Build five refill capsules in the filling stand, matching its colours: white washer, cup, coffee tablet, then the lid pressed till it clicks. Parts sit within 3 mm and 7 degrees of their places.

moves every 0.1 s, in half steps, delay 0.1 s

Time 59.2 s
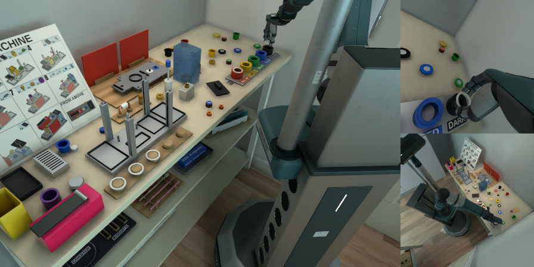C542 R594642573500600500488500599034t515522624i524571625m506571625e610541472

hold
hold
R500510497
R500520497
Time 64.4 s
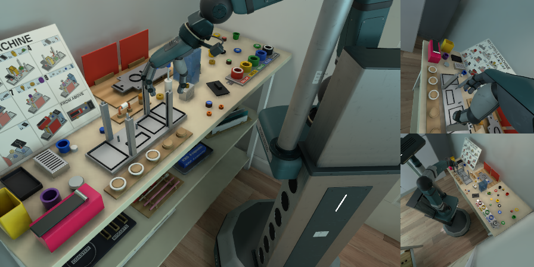C542 R488609409500600501401500483055t515512624i524582625m506582625e600534432

R442510402500484497500
R448526412500486494500
R458556433502490487500
R471582454503494485500
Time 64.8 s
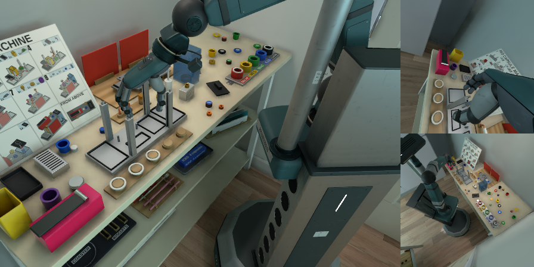C542 R478613394504600501404504474055t515512624i524582625m506582625e588537427

R480600467502496490500
R485604473
R490596479496498511500
R494588484494498521500
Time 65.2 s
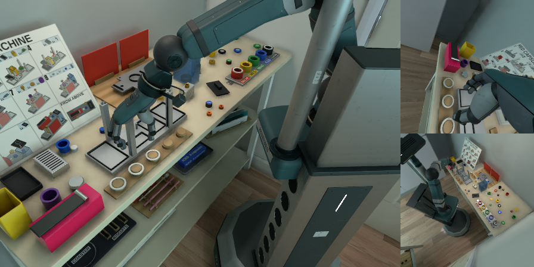C542 R474633388510599503405510472055t515512624i524582625m506582625e575543422

R498568489494498518500
R498548491
R498524494
R500508497
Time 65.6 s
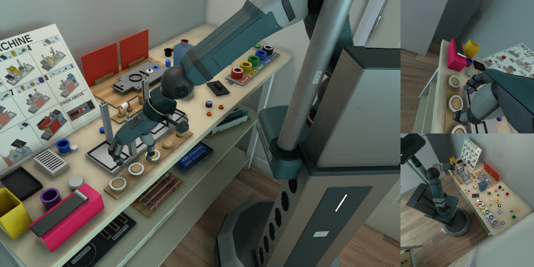C542 R472646385500600500405500470055t515512624i524582625m506582625e570546420

hold
hold
R500512500
R502522499
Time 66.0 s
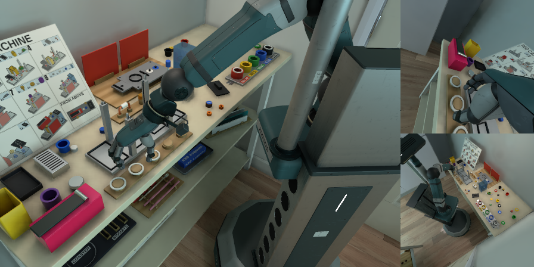C542 R472646385500600500405500470055t515512624i524582625m506582625e570546420

R502528499
R502526499t500502500
R501520502t500506500i500497500m500498500
R500512500t500501500i500499500m500499500
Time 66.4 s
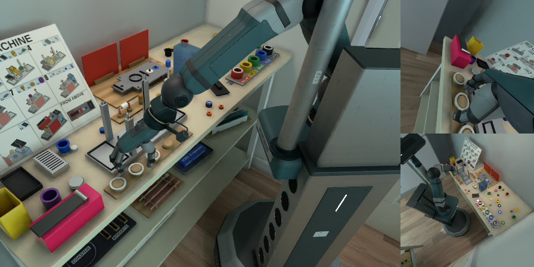C542 R473652385500600500405500470054t515513624i524582625m506582625e568548419

Rt500505500i500497500m500497500
Rt500498500i500499500m500499500
Rt500505500i500494500m500494500
Rt500501500i500498500m500497500
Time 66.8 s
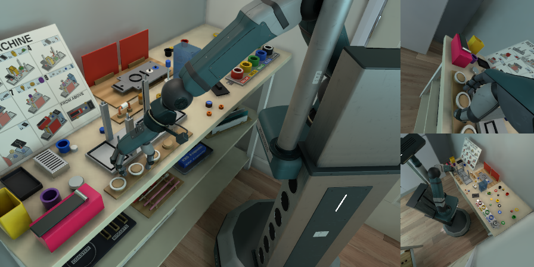C542 R473653385500600500405500470049t515516625i524579625m506580625e567548419

Rt500505500i500498500
Ri500496500m500496500
Rt500504500i500495500m500495500
Rt500504500i500495500m500495500
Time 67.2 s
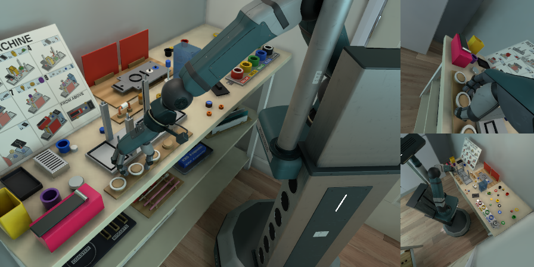C542 R473653385500600500405500470038t515520625i524573625m506574625e567548419

Rt500505500i500495500m500495500
Rt500502500i500499500m500499500
Rt500507498i499498499m500497498
Rt501513497i499496499m500495498
R501498502t501513497i499495499m500494498
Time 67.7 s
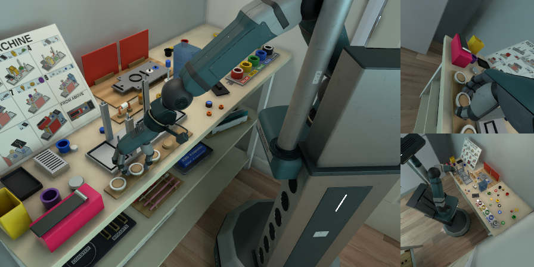C542 R473653385500600500405500470035t515522624i524571625m506572625e567548419

R501484502t501513497i499494499m500493498
R503466503
R505440506500500503500
R509422511498500507500t500512498i500493499
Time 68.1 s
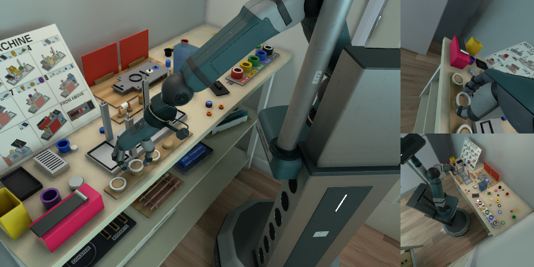C542 R473646386500600500405500470034t516523624i524571625m506572625e571546420

R513420512494502518500
R519426516492502525500
R521420521494502521500
R521408527498504510500
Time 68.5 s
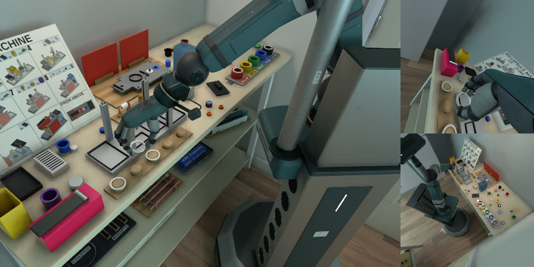C542 R475632388487599496405486471034t515522624i524571625m506572625e580540423

R526410536500506500500
R533426545500508494500
R548454562504510486500
R558480580504514480500
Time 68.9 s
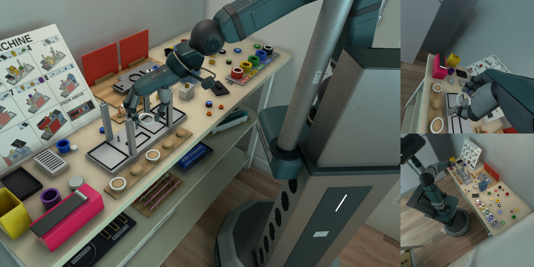C542 R482615396487599496404486476034t515522624i524570625m506572625e594535428

R565494591504516480500
R568500597504518483500
R569500599504520489500
R568502600502522493500
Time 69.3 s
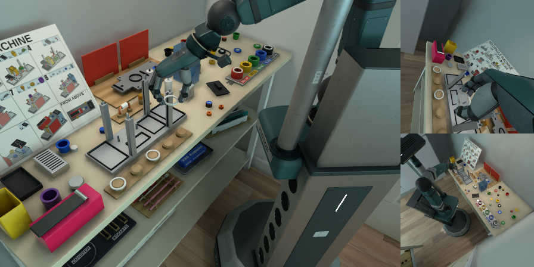C542 R496614414498600499401498487034t515522624i524570625m506572625e606533433

R568506600500522497500
R567512603502524499500
R567516603502526496500
R565520603501528492500
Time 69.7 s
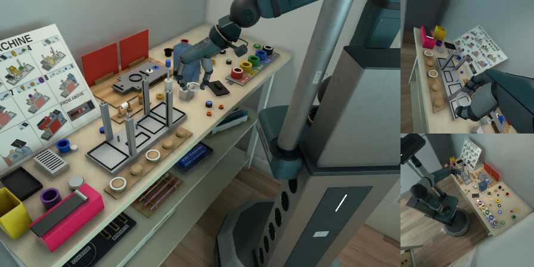C542 R512616436500600499400500506034t515522624i524570625m506572625e624533434

R563522604500530484500t502513498
R562522605499532480500
R561520608497534481500
R563522610497536484500
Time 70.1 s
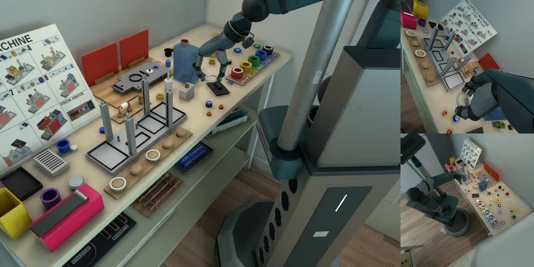C542 R523619452510599497404510525034t516522625i524571625m506572625e627533431

R563522610498536489500
R563522610499536493500
R567522611500538497500
R567522611503540500500
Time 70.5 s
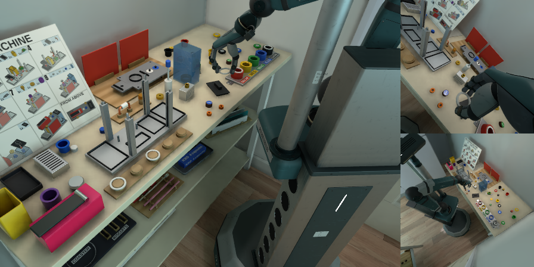C542 R537624475514599491416517551034t516522625i524571625m506572625e627533427

R566520610504538505500
R564520608508536506500
R566520607512536511500
R566520604516534513500
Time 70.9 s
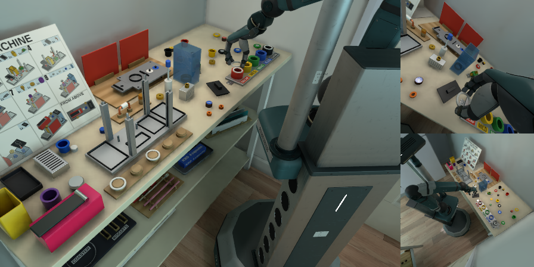C542 R548627493508599491429512569034t516522625i524571625m506572625e625533425

R566520604515534511500
R564522608512532508500
R563522610508530503500
R563522610506530500500
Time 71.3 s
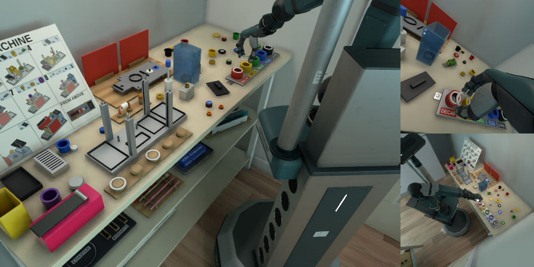C542 R561632516500600499449501586034t516522625i524571625m506572625e618532429

R563520610503528500500
R561522611502526499500
R561522611502524499500
R560522609502522499500
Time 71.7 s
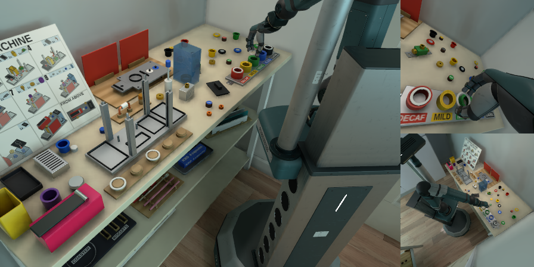C542 R571636534500600499464501593034t516522625i524571625m506572625e612532440

R557524606503520500500
R554526599503518500500
R542526580502512499500
R530522553502508499500
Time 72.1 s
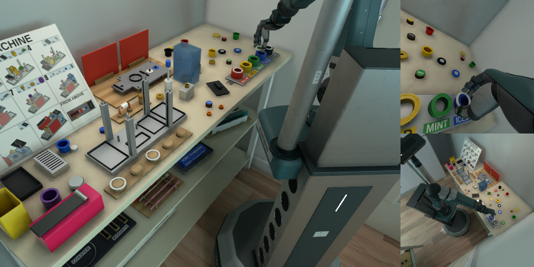C542 R582641556500600499477501597034t516522625i524571625m506572625e609536460

R515514527
R509506511
R504502502
hold
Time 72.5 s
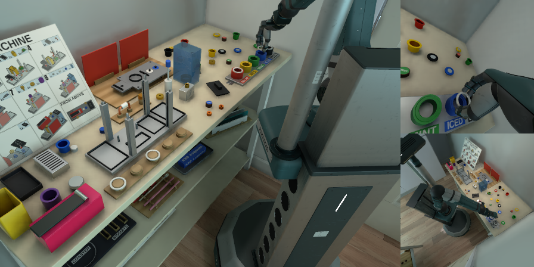C542 R584643559500600500479500598034t516522625i524571625m506572625e608538463

R500502500
R500510500
R500518500
R500518500
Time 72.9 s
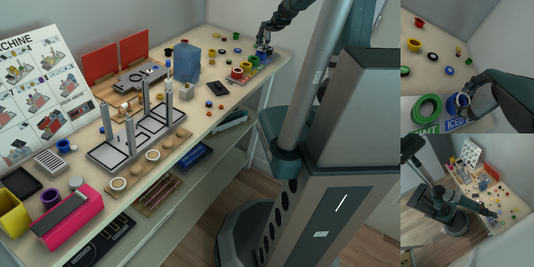C542 R584644559500600500479500598034t516522625i524571625m506572625e608538463

R499512498t500510498i499495499m500496499
R500506500t500503500i500498500m500499500
Rt500499500i500501500m500501500
Rt500497500i500503500m500503500
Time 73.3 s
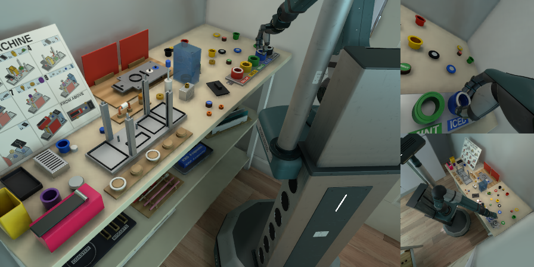C542 R584646559500600500479500598035t516521625i525571626m506572625e608538465

Rt500496500i500505500m500505500
hold
Rt500497500m500501500
hold
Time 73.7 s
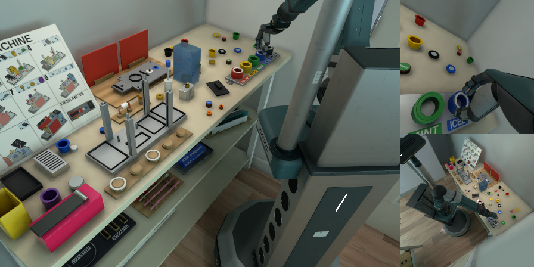C542 R584646559500600500479500598044t516517625i525576626m506577625e608538465

R499498498t500495499i499505500m500503500
R496488495t500495499i499506500m500505500
R494478490500498500500m500505500
R485468468500494500500
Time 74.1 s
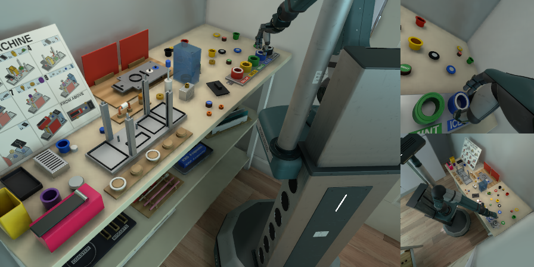C542 R583644558500600500478500598053t515513624i524581626m506581625e608538463

R476466447500492500500
R464472425500488500500
R457482413500484500500
R453488406500482500500
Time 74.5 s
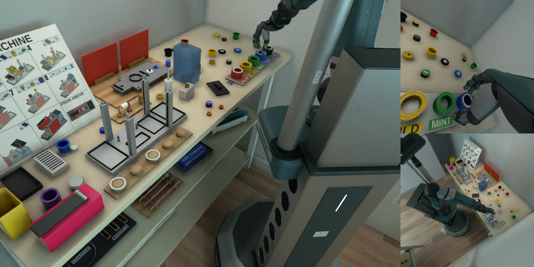C542 R578639547500600500472500596054t515512624i524582626m506582625e609535454

R452488404498482501500
R453490409498480501500
R457492416497480500500
R464492433497484500500
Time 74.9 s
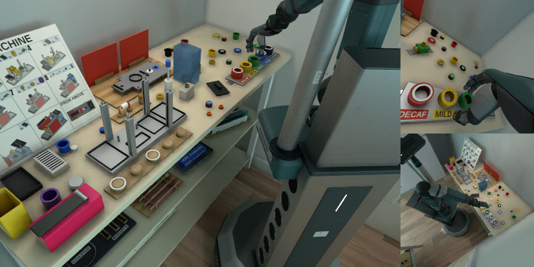C542 R568637527500600501458500591054t515512624i524582626m506582625e613532437

R474494454498490501500
R485498476498494501500
hold
hold
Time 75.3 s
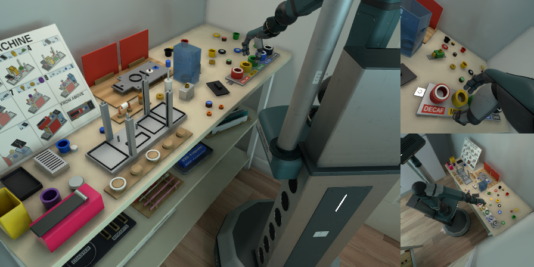C542 R565636521500600500453500588054t515512624i524582626m506582625e615532433

hold
B500500499
B500500494
B500500483
R500500500 B500500469
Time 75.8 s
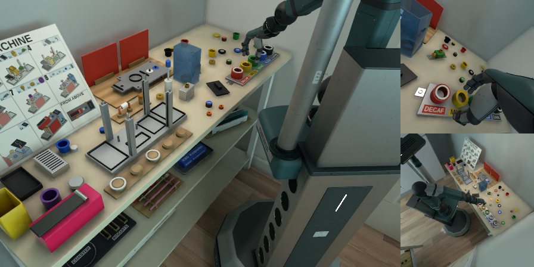C542 R565636521500600500454500589054t515512624i524582626m506582625e615532433

R501500502500500500500 B500500457
B500500446
B500500437
B500500429
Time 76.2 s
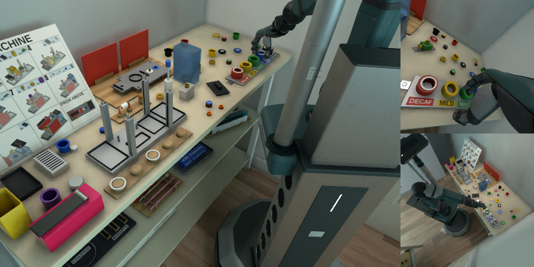C542 R579636527500600500466500594054t515512624i524582626m506582625e617532433

R503500500 B500500424
B500500420
B500500418
B500500418
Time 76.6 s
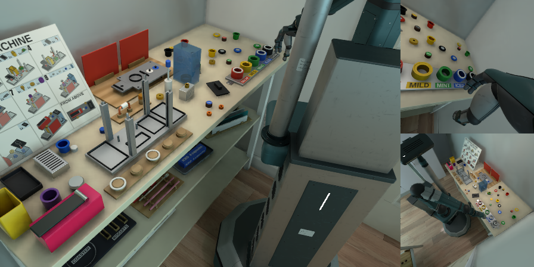C542 R604636532500600500488500599054t515512624i524582626m506582625e621532432

B500500421
B500500427
B500500433
R500500500 B500500442
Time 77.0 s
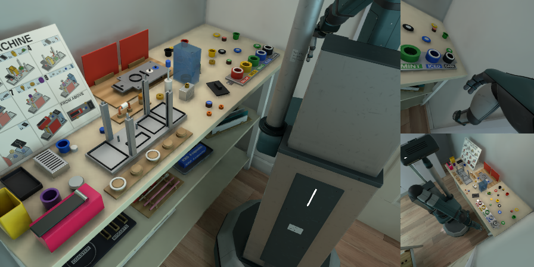C542 R627636532500600500507500600054t515512624i524582626m506582625e623532432

B500500451
B500500463
R500500500 B500500475
B500500489
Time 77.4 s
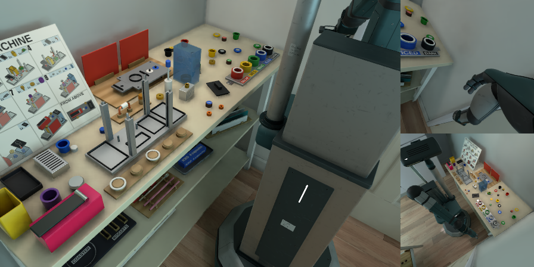C542 R643636530500600500522500598054t515512624i524582626m506582625e625532430

R497500500 B497500498
B489500503
B479500504
B469500505
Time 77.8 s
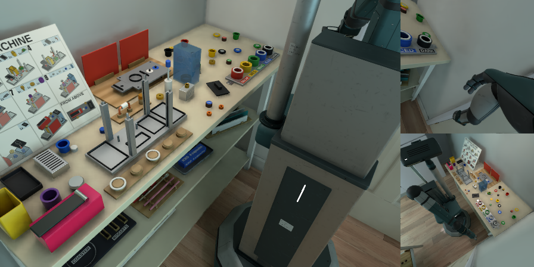C542 R644636528500600500523500597054t515512624i524582626m506582625e624532429

B461500506
B453500507
B445500508
B439499509
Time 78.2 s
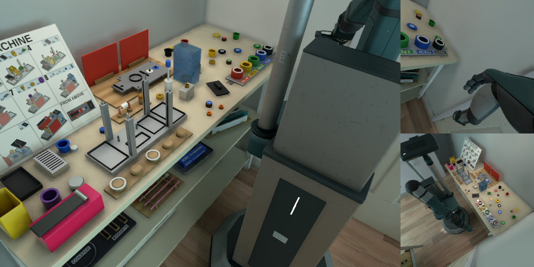C542 R631636514500600500522500598054t515512624i524582626m506582625e611532412

B434499510
B430499509
B428499509
B427499510
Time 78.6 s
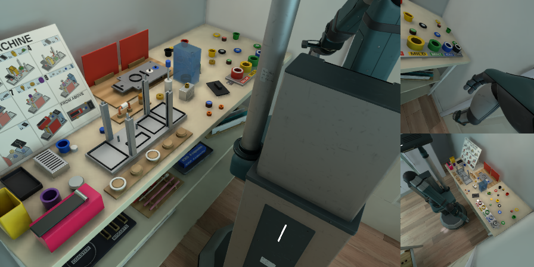C542 R612636492500600500519500598054t515512624i524582626m506582625e595532389

B427499510
B429499509
B432499509
B436500508
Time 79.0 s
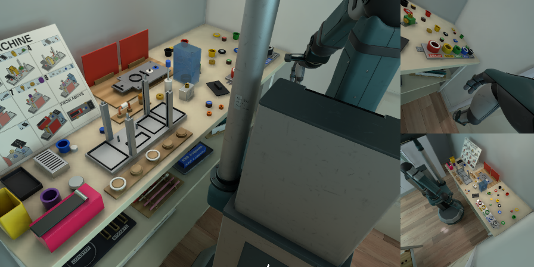C542 R595636470500600500516500599054t515512624i524582626m506582625e582532370

B441500507
B447500508
B454500508
R501500502 B463500506
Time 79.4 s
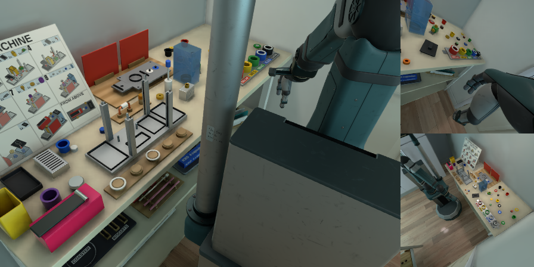C542 R580636449500600500514500599054t515512624i524582626m506582625e569532349

B472500504
B482500503
B491500501
hold
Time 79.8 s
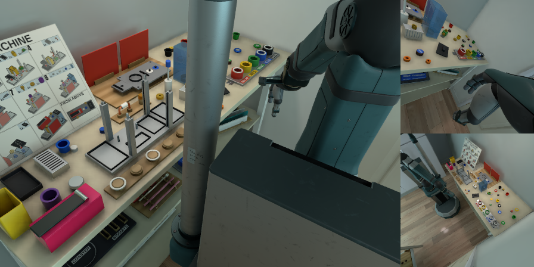C542 R572636439500600500513500599054t515512624i524582626m506582625e563532339

hold
hold
hold
R485500492500496500500t500501500i500499500m500499500
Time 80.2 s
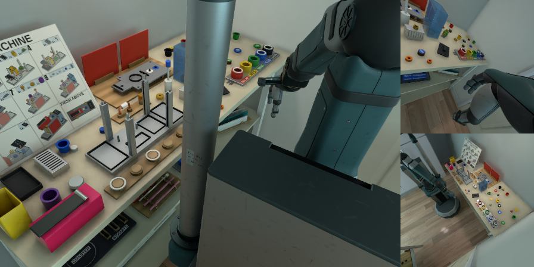C542 R572636439500600500513500599054t515512624i524582626m506582625e562532338

R467502483500490500500
R440502470500484500500
R421504460498478501500
R406506455493472501500
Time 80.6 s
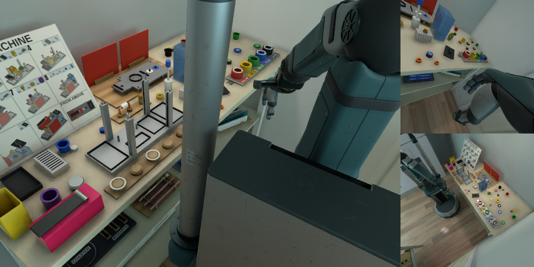C542 R565636435500600500507500600053t515513624i524581626m506581625e562532335

R399506453489470502500
R394506451486470502500
R392504451489470502500
R390504449491468502500
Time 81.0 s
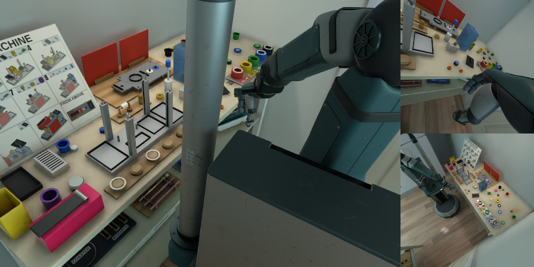C542 R547637426501600494487506599053t515513624i524581626m506581625e564533329

R390506449494466502500
R391506446497466503500
R389506445497466503500
R391506444498466504500
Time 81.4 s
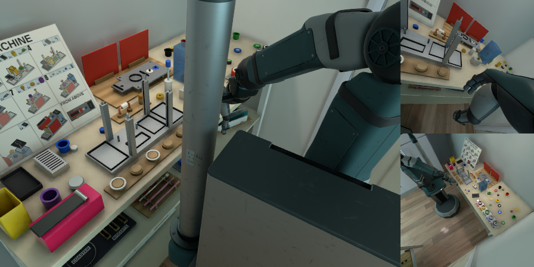C542 R526638416502599490464510593053t515513624i524581626m506581625e567533329

R391506444500466506500
R391506444502468506500
R392506442505468509500
R398514446508468509500
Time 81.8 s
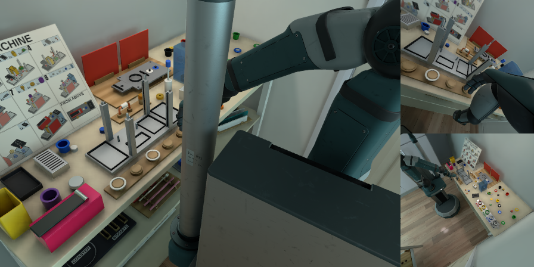C542 R503640405502600492441508580053t515513624i524581626m506581625e566532334

R406522449509470511500
R428528459505478509500
R452526472502486506500
R476516484
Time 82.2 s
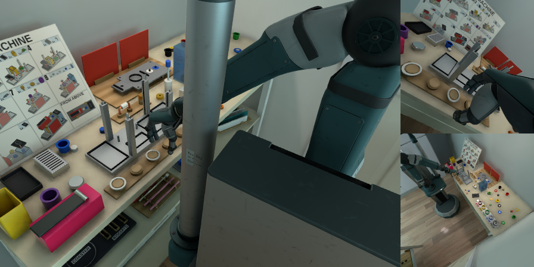C542 R487644397498600497427501568053t515513624i524581626m506581625e561532341

hold
hold
hold
hold
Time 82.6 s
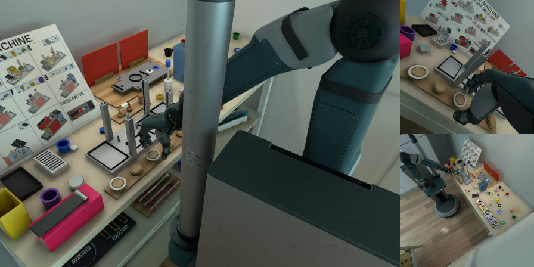C542 R485646396497600497426500567053t515513624i524581626m506581625e560532341

hold
R495500504t500503500i500499500m500499500
R491500508t500508500i500497500m500497500
R489500512t500503500i500499500m500499500
R489500512t500507500i500496500m500496500
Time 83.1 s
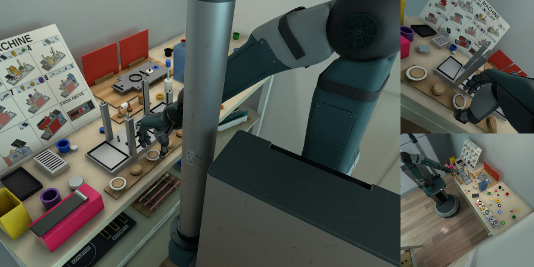C542 R483646397497600497426500567046t516518624i524579626m506579625e558532342

R494512508t500497500i500499500m500500501
R497524503i501500500m500501500
R500530500i500501500m500501500
R502528499
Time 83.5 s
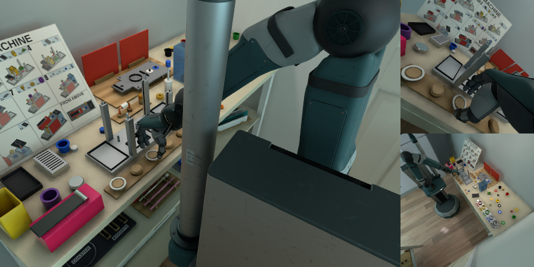C542 R482650398497600497426500567048t515516624i524578626m506579625e555533345

R502520499
R500512500
R500506500
hold
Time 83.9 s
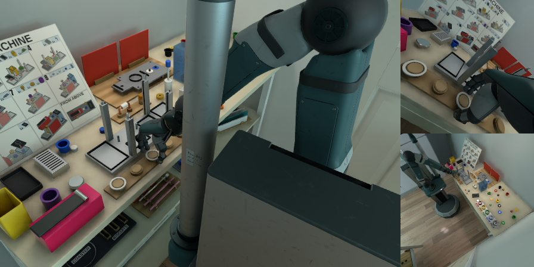C542 R482653398497600497426500567048t515515624i524578626m506579625e552533347

hold
Rt500506500i500494500m500494500
Rt500502500i500499500m500499500
Rt500507499i500497499m500497499
Rt500504500i500494500m500495500
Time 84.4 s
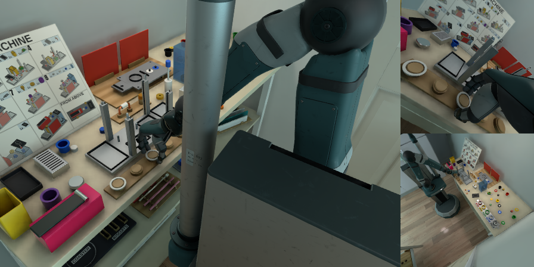C542 R482653398497600497426500567042t515518624i524575626m506575625e552533347

Ri500495500m500495500
Rt500502500i500496500m500496500
Ri500500499m500500499
Rt500508499i500498499m500498499
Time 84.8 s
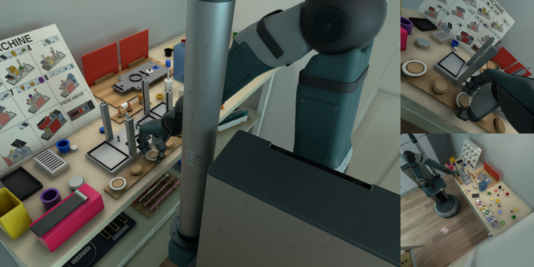C542 R482653398497600497426500567037t515520624i524571625m506572625e552533347

Rt501513498i499496499m500496499
Rm500495499
Rt501512498i499494500m500493499
Ri499493499m500493498
